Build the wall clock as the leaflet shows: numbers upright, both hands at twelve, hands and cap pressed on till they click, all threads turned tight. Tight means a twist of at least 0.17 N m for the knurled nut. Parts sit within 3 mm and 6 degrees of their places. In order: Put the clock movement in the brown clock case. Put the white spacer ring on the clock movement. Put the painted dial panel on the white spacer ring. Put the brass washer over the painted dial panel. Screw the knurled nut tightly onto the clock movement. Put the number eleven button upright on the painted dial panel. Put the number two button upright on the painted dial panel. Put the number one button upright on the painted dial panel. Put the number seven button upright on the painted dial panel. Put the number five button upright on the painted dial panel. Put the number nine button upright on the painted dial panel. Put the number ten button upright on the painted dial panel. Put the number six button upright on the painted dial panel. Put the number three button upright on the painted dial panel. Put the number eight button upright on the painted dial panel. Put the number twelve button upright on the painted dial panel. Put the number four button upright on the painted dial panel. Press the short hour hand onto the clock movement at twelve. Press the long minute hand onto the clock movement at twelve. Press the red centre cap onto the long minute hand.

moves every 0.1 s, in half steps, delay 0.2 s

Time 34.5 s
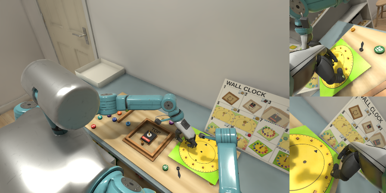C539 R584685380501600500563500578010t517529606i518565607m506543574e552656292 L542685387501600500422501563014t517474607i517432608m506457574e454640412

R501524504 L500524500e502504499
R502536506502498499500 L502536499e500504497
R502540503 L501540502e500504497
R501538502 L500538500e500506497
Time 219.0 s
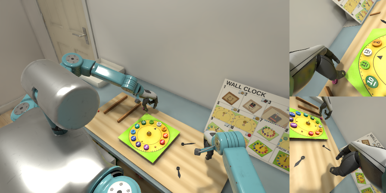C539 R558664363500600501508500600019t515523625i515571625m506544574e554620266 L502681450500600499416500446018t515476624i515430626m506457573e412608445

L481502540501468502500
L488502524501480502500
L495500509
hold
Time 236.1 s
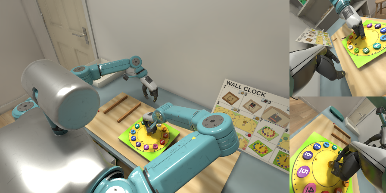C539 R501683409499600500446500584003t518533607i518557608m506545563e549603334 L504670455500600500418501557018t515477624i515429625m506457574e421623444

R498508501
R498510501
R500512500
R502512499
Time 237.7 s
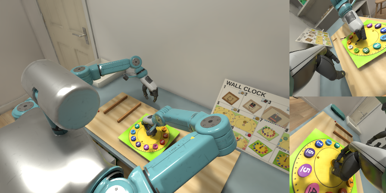C539 R501688409500600500446500584003t517534606i518558608m506545563e549606336 L504670455500600500418501557018t515477624i515429625m506457574e421623444

hold
R500502500
R500504500
R500506500
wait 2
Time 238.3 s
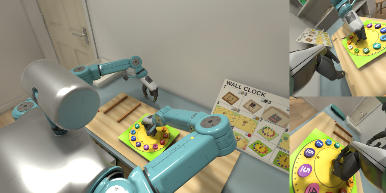C539 R501688409500600500446500584003t517534606i518558608m506545563e549606336 L504670455500600500418501557018t515477624i515429625m506457574e421623444

hold
R500502500
R503502500
R502502499
R499500498
hold
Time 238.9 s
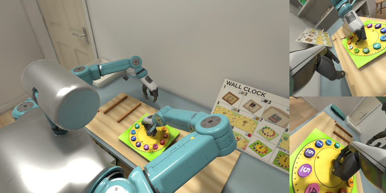C539 R501688409500600500446500584003t517534606i518558608m506545563e549606336 L504670455500600500418501557018t515477624i515429625m506457574e421623444

R499500498
R497498500
R497500502
R498502501
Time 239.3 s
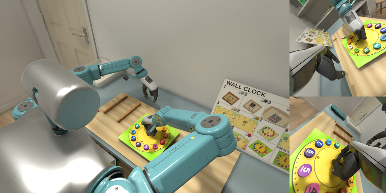C539 R501688409500600500446500584002t517534606i518558608m506545563e549606336 L504670455500600500418501557018t515477624i515429625m506457574e421623444

R498506501
hold
hold
R499506498
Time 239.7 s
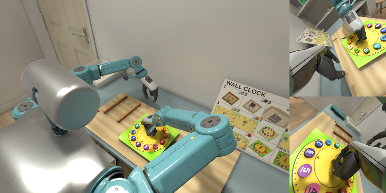C539 R501688409500600500446500584003t517534606i518558608m506545563e548606336 L504670455500600500418501557018t515477624i515429625m506457574e421623444

hold
R500506500
hold
R502506499
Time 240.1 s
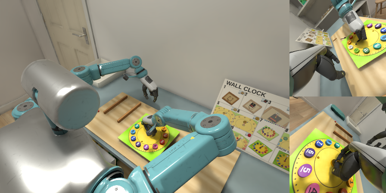C539 R501688409500600500446500584002t517534606i518558608m506545563e549606336 L504670455500600500418501557018t515477624i515429625m506457574e421623444

R500506500
R500502503
R502502503
hold
R503500500
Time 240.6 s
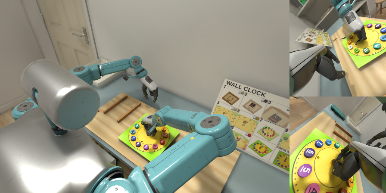C539 R501688409500600500446500584002t517534606i518558608m506545563e549606336 L504670455500600500418501557018t515477624i515429625m506457574e421623444

hold
R504500502
R504498499
R504500499
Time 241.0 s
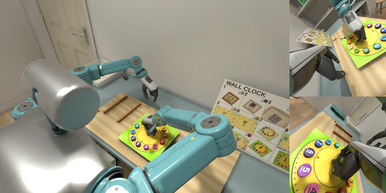C539 R501688409500600500446500584003t517534606i518558608m506545563e549606336 L504670455500600500418501557018t515477624i515429625m506457574e421623444

R503504498
R502508499
R502508499
R502510499
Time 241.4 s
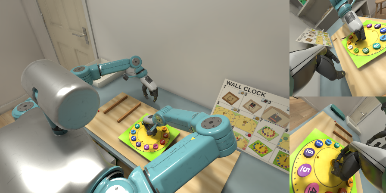C539 R502688409500600500446500584002t518534606i518558608m506545563e549607336 L504670455500600500418501557018t515477624i515429625m506457574e420623444

R500508497
R499506496
R502504496
hold
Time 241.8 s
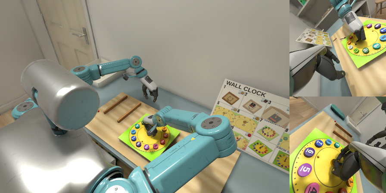C539 R502688409500600500446500584002t518534606i518558608m506545563e549607335 L504670455500600500418501557018t515477624i515429625m506457574e421623444

R502506499
hold
R502508499
hold
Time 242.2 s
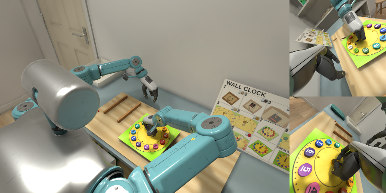C539 R502688409500600500446500584002t518534606i518558608m506545563e549607335 L504670455500600500418501557018t515477624i515429625m506457574e421623444

R498506497
R499504496
R500506497
hold
